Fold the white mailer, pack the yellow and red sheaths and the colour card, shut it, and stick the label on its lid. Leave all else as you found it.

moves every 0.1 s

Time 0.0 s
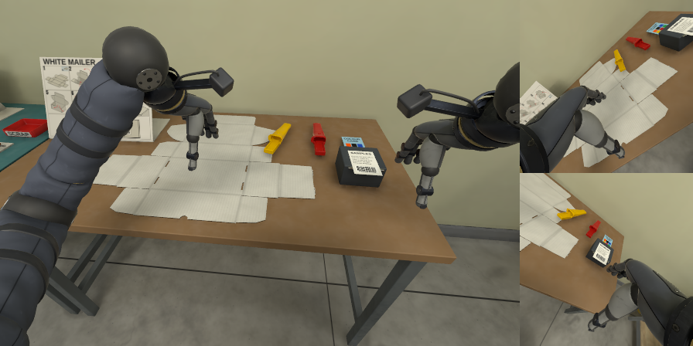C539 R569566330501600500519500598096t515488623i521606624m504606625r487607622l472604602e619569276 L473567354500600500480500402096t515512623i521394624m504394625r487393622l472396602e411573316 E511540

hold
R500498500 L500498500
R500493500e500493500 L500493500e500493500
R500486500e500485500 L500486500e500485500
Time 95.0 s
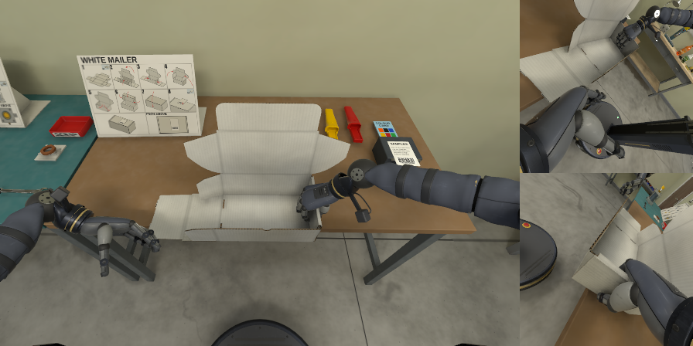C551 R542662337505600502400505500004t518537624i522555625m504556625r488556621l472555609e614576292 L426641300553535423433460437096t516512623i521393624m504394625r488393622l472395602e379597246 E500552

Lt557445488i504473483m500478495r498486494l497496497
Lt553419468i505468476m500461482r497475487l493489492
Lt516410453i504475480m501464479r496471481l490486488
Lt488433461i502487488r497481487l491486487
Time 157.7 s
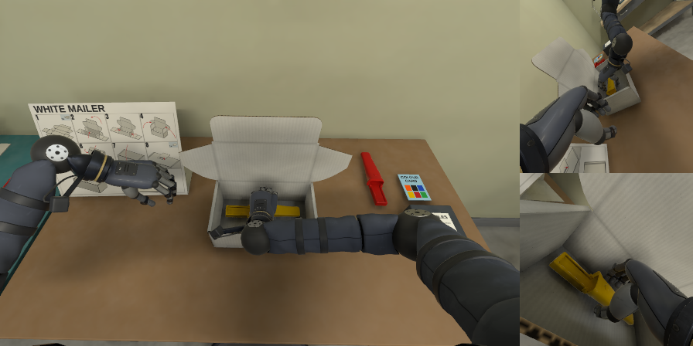C552 R504661342516594529497471596052t515513624i521580625m504581625r488580622l472582609e575603296 L440625329516599502402516485030t515476625i521431625m504431625r487430622l472428609e384601256 E500552

R500482500
R500463499
R500456495m499499500e506485511
R501456490e505485511
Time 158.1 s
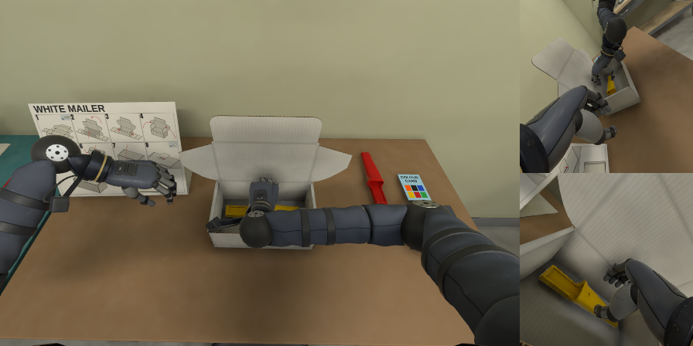C552 R504648341516594529497471596052t515513624i521580625m505581625r488580622l472582609e577599298 L440625329516599502402516485030t515476625i521431625m504431625r487430622l472428609e384601256 E500552

R504456484499501501500t500501500e506489507
R510459479498503502500e508492503
R529467481495510505500e522495496
R549477486492516509500e538497486
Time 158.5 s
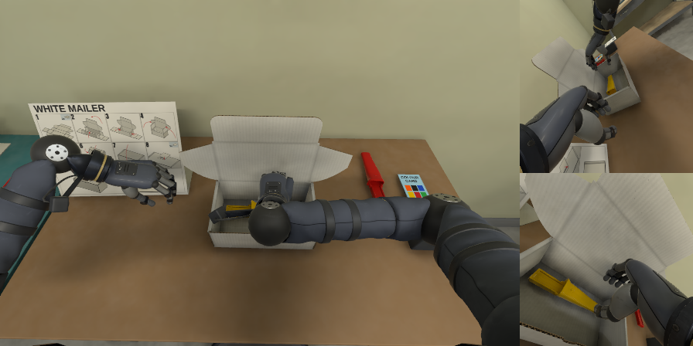C552 R513629333512597523509476597051t515514624i521580625m504580625r488580622l472582609e584595299 L440625329516599502402516485030t515476625i521431625m504431625r487430622l472428609e384601256 E500552

R561486490491519511500e549497477
R566492494491521511500e552494471
R566496499493522509500e549491469
R565499504496523507500e544488469
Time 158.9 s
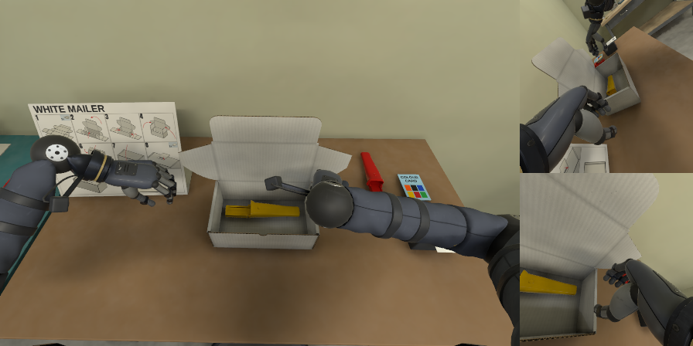C552 R540626330501599510542490590051t515514624i521580625m504580625r488580622l472582609e605593287 L440625329516599502402516485030t515476625i521431625m504431625r487430622l472428609e384601256 E500552

R564501508498524504500e538486472
R565502510499524502500e533485473
R565503511500523502500e529484473
R564503512500523502500e524483476
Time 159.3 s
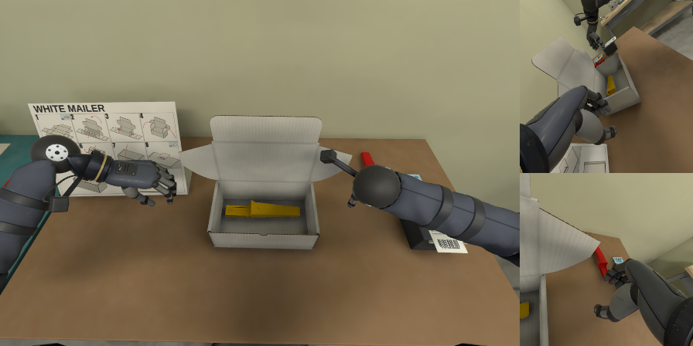C552 R569627334500600509571494570051t515514624i521580625m504580625r488580622l472582609e620586274 L440625329516599502402516485030t515476625i521431625m504431625r487430622l472428609e384601256 E500552

R562503516500524501500e518485483
R558504522500525502500e510490491
R546506537500525503500e496500508
R533508551500525504500e481509526
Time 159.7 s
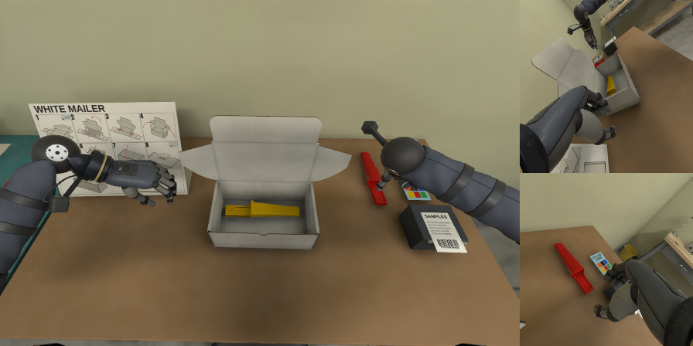C552 R592630347498600508592498538051t515514624i521580625m504580625r488580622l472582609e624582272 L440625329516599502402516485030t515476625i521431625m504431625r487430622l472428609e384601256 E500552

R523509559500525504500e470512537
R517509561501523504500e463508543
R514508556501521504500
R512507551501519503500
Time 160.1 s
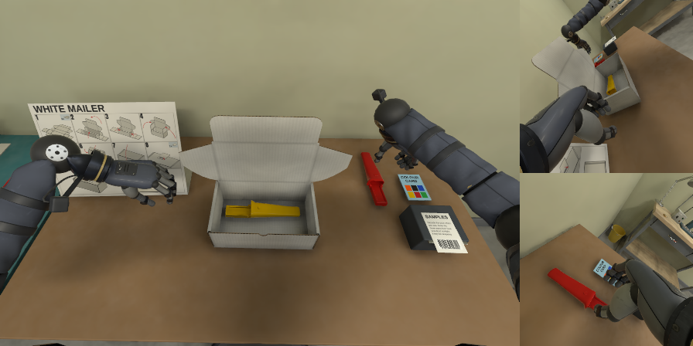C552 R601633372494599510600506504051t515514624i521580625m504580625r488580622l472582609e610585288 L440625329516599502402516485030t515476625i521431625m504431625r487430622l472428609e384601256 E500552

R509505539501514502500
R503502519
R499500505501501499500
R499499500
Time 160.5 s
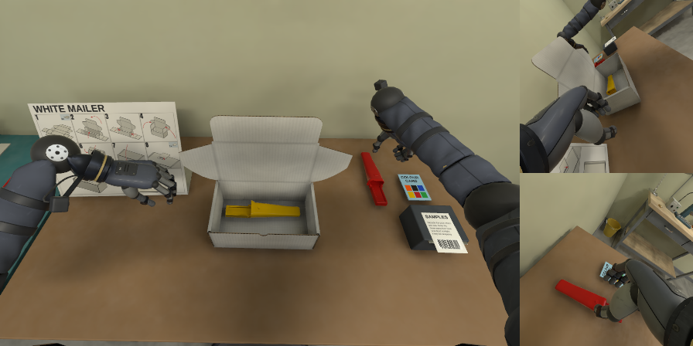C552 R602634380494599511600507495051t515514624i521580625m504580625r488580622l472582609e600584297 L440625329516599502402516485030t515476625i521431625m504431625r487430622l472428609e384601256 E500552

hold
R500500500500500500500
R499502500t500497500i500503500m500503500r500504500l500504500
R500513499t500491500i500509500m500508500r500509500l500509499
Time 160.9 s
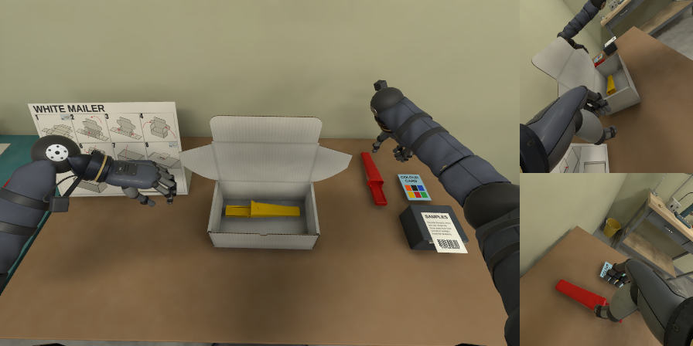C552 R602635380494599511600507495053t515513624i521581625m504581625r488582622l472584609e600584297 L440625329516599502402516485030t515476625i521431625m504431625r487430622l472428609e384601256 E500552

R501527498i500508500
R501534498
R500534498
R500529499
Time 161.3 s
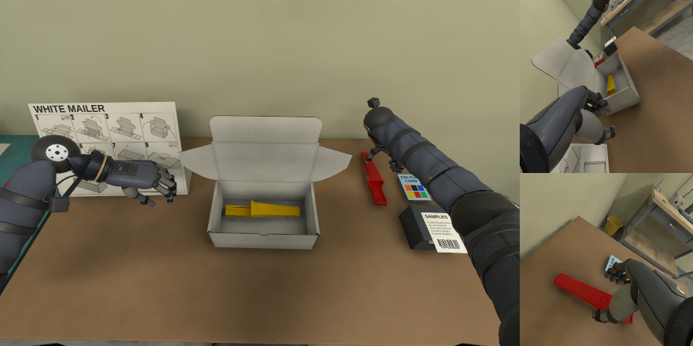C552 R602650379494599511600507495068t514505624i521588625m504588625r488589622l472591608e597589296 L440625329516599502402516485030t515476625i521431625m504431625r487430622l472428609e384601256 E500552

R501524499l501499501
R500520499
R499518499l500499500
R500517500l500501500
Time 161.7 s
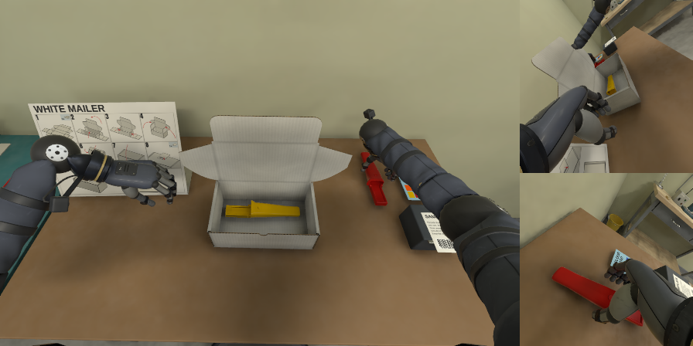C552 R602658379494599511600507495068t515505624i521588625m504588625r488589622l473588610e594592296 L440625329516599502402516485030t515476625i521431625m504431625r487430622l472428609e384601256 E500552

R500517500e494501503
R500511500
hold
hold
hold
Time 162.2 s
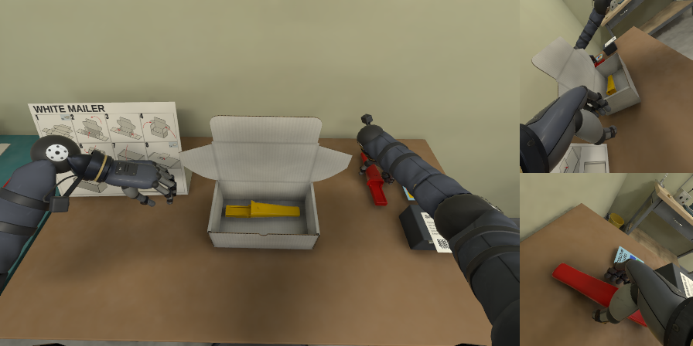C552 R603662379494599511600507495068t515505624i521588625m504588625r488589622l473590609e592592297 L440625329516599502402516485030t515476625i521431625m504431625r487430622l472428609e384601256 E500552

Rt500503500i500497500m500497500r500497500l500498500
Rt500505500i500495500m500495500r500495500l500496500
Rr500495500l499497500
Rt500505500i500495500m500495500r500495500l499500499
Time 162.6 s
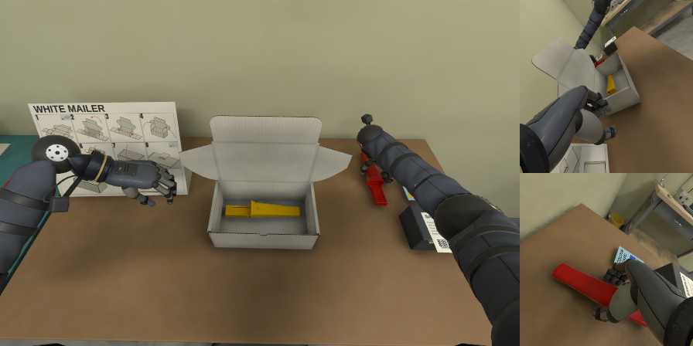C552 R603662379494599511600507495059t515509624i521583625m504583625r488584622l473583611e592592297 L440625329516599502402516485030t515476625i521431625m504431625r487430622l472428609e384601256 E500552

Rt500504500i500495500m500495500r500495500l499502499
Rt500504500i500495500m500495500r500495500l499503498
Rt500504500i500495500m500495500r500495500l499508498
Rt500504500i500495500m500495500r500495500
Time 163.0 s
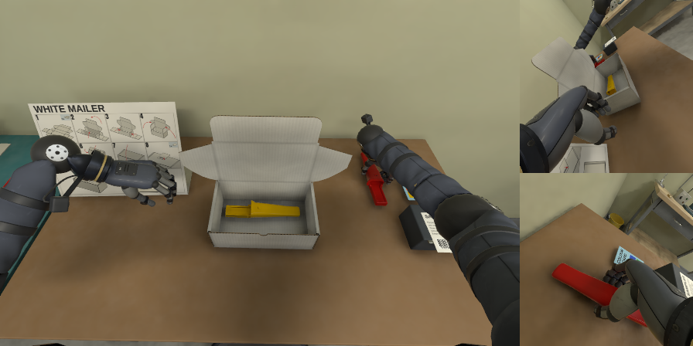C552 R603662379494599511600507495049t515514624i521577625m504577625r488578622l473586610e592592297 L440625329516599502402516485030t515476625i521431625m504431625r487430622l472428609e384601256 E500552

Rt500504500i500495500m500495500r500495500
Rt500504500i500495500m500495500r500495500
Rt500504500i500495500m500495500r500495500
Rt500499500i500495500m500499500r500495500
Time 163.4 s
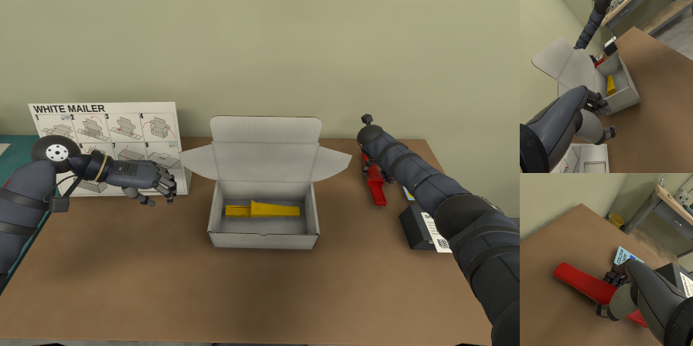C552 R603662379494599511600507495041t515516625i521572626m504573626r488573622l472590609e592592297 L440625329516599502402516485030t515476625i521431625m504431625r487430622l472428609e384601256 E500552

Ri500497500m500501500r499500500
Rt500509499i500497499m500498499r500499500
Rt501519497i500494498m500495499r500499500
Rt502525495i500491497m501493498r501497499l500499500
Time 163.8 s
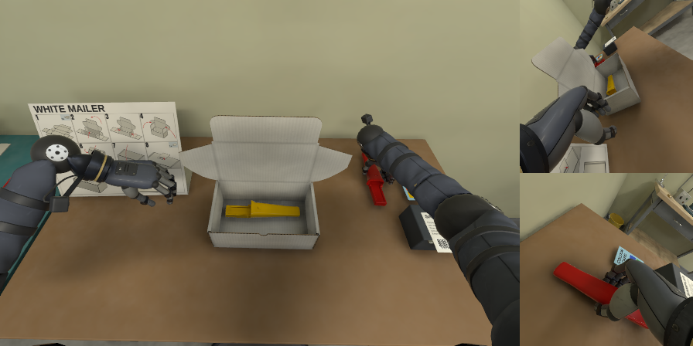C552 R603662379494599511600507495040t515517624i521571625m504572625r487573622l472590609e592592297 L440625329516599502402516485030t515476625i521431625m504431625r487430622l472428609e384601256 E500552

Rt501522495i500489497r500496499
Rt501522495i500488497m500493498
Rm500493498l500498500
hold
hold
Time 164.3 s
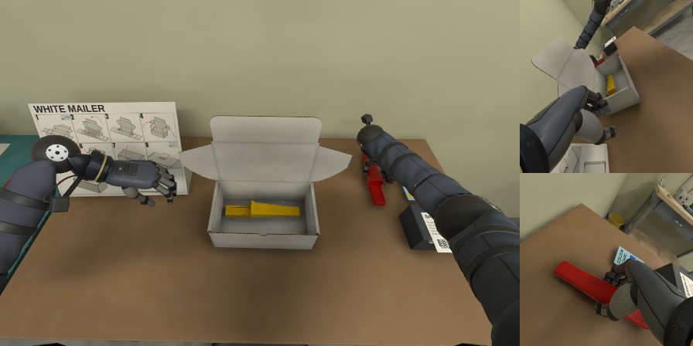C552 R603662379494599511600507495039t516518624i521571625m504572625r487572622l472587609e592592297 L440625329516599502402516485030t515476625i521431625m504431625r487430622l472428609e384601256 E500552

R500480499t500521496l500498500
R500459497
R501447491
R500445482500499500500l500498500
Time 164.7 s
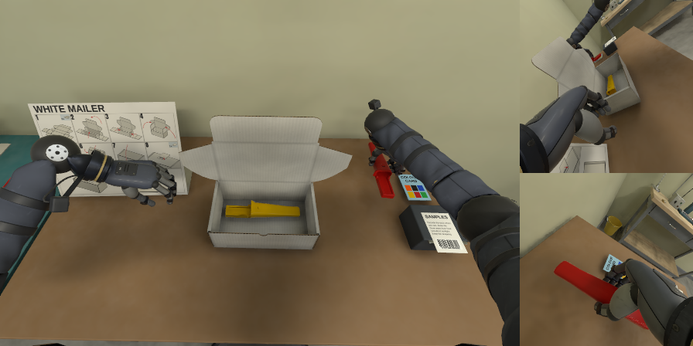C552 R602645376494599511600506495039t516518624i521571625m504572625r487572622l472585609e599589295 L440625329516599502402516485030t515476625i521431625m504431625r487430622l472428609e384601256 E500552

R498453467499493498500e539488476
R495465453499486496500
R492476443498480495500
R491483438498476495500t499522495i500488498r501496499l500498500
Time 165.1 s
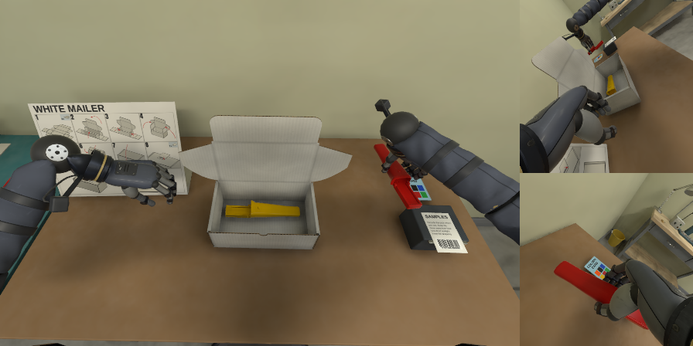C552 R599631355498600509598500519039t516518624i521571625m504572625r487572622l472584609e617585280 L440625329516599502402516485030t515476625i521431625m504431625r487430622l472428609e384601256 E500552

R487487437498473494500
R481489441498470495500
R468492455498464497500e523477469
R456495472498458499500l500498500e514482481
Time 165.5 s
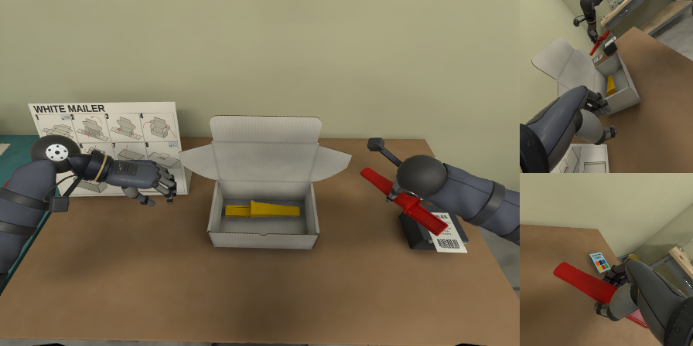C552 R591627335501600508582494557039t515518624i521571625m504572625r488572622l472582609e630577263 L440625329516599502402516485030t515476625i521431625m504431625r487430622l472428609e384601256 E500552

R448497482498457500500e506491491
R443498487498458501500e500498500
R439499493497465501500
R436500499497474501500l500498500
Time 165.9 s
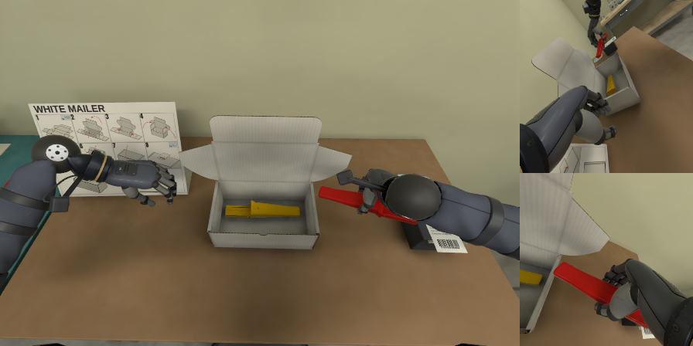C552 R563626329497600503531498595039t515518624i521571626m504572625r488572622l472580609e630577264 L440625329516599502402516485030t515476625i521431625m504431625r487430622l472428609e384601256 E500552

R434500503497480502500
R434500504496483502500e464525541
R436501503496486501500e459521541
R439502502497488501500l500498500e456519537
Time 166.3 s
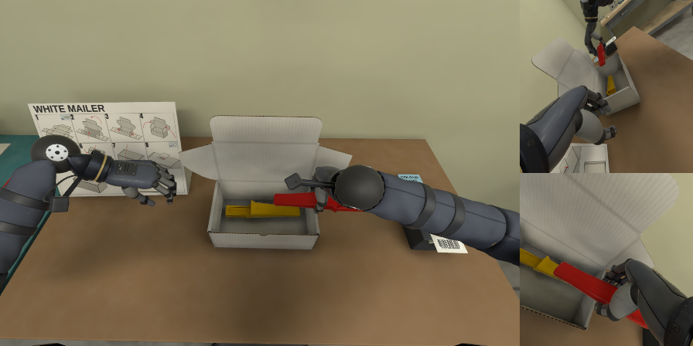C552 R534626330495600497507504600039t515518624i521571626m504572625r488572622l472578609e614589281 L440625329516599502402516485030t515476625i521431625m504431625r487430622l472428609e384601256 E500552

R443504500498492501500e454518532
R446506499498497500500e453517528
R448508499498499500500
R451512498498500501500l500498500
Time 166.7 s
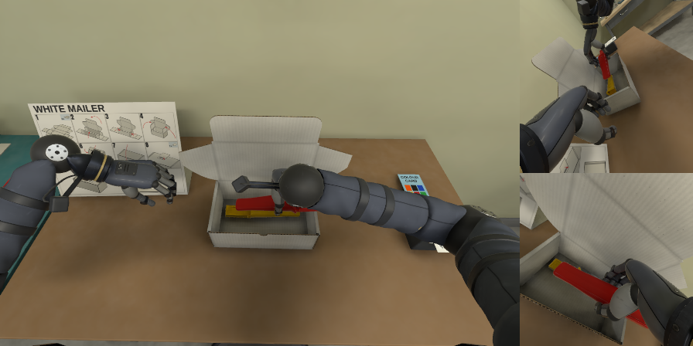C552 R511629330495600493502507600039t515518624i521571626m504572625r488572622l472577609e593596294 L440625329516599502402516485030t515476625i521431625m504431625r487430622l472428609e384601256 E500552

R462521498498500501500
R475532499
R489537499e492512493
R498537499e500509491
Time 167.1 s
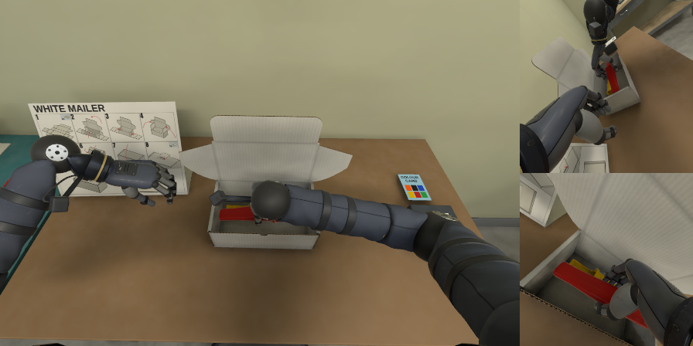C552 R501643329495599491501509600039t515518624i521571626m504572625r488572622l472575609e583602294 L440625329516599502402516485030t515476625i521431625m504431625r487430622l472428609e384601256 E500552

R501534500l500498500
R501531500500500500500
R501529500
R500527500
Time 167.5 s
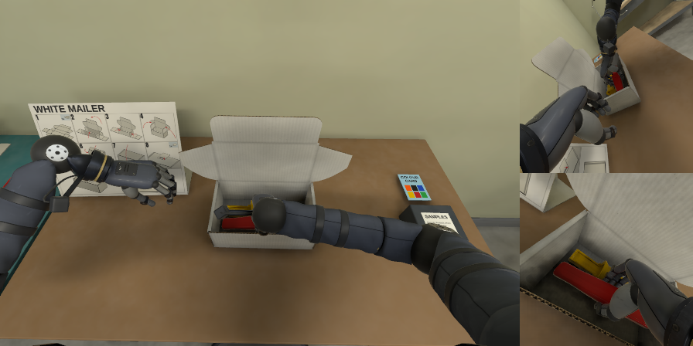C552 R501657330495599491501509600038t515518624i521571625m504572625r488572622l472573609e583606290 L440625329516599502402516485030t515476625i521431625m504431625r487430622l472428609e384601256 E500552

R500517499
Rt501523495r500498500l500499500
hold
R501509501
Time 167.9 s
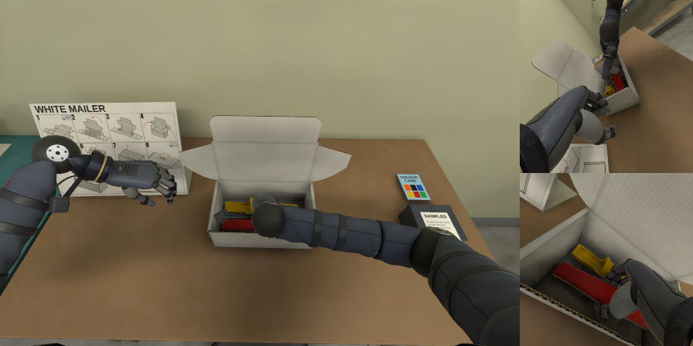C551 R501658330495600494502506600038t516517624i521570625m504571624r488572622l472572609e582608290 L440625329516599502402516485030t515476625i521431625m504431625r487430622l472428609e384601257 E500552

hold
Rt500512499i500494499m500498500r500499500
Rt499500500i500499500m500501500r500501500
Rt500499500i500502500m500502500r500502500l500502500
